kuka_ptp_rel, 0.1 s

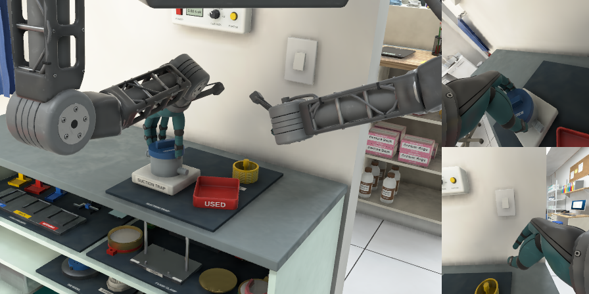R joints -56 19 -30 121 -96 -67 152, 216 -221 1034, 74 0 -67, 34 -86 37, 10, tips 15 29 125, 15 65 126, 6 43 74, -10 40 66. L joints -8 9 -51 106 -34 -79 68, 334 10 961, -1 -1 -100, -97 -25 1, 77, tips 15 -3 125, 22 -94 126, 4 -96 125, -13 -92 121. Torso joints 613. Base. Camera -750 298 1422, 86 -33 -38, -34 -94 4

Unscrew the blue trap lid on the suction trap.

R: GRIP(10.4)
L: PTP_REL {A1 0.96, A2 -3.40, A3 0.60, A4 -3.30, A5 -2.11, A6 -5.50, A7 7.50}
L: GRIP(62.2)
